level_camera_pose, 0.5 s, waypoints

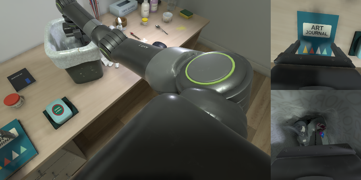R -283 477 620, -5 99 13, 96 1 28, 2. L -529 556 108, -18 97 17, 69 0 72, 110. Camera 627, 0 83 56, 100 0 0
R429619405495599513596501528002 L368639277482597517569500572110

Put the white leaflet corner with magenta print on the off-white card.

R432579408486593533598509517000
